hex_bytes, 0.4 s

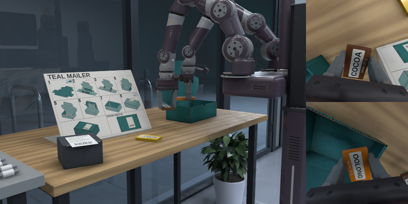R 179 199 1534, 1 100 0, -12 0 -99, 55. L 61 217 1360, 0 100 0, -98 0 -20, 55. Base. Camera 1102, 0 14 99, 100 1 0

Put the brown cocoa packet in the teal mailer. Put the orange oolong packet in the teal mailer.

92763180D7EE7EE46D78A58F5F977D7FA813B7277C800800800
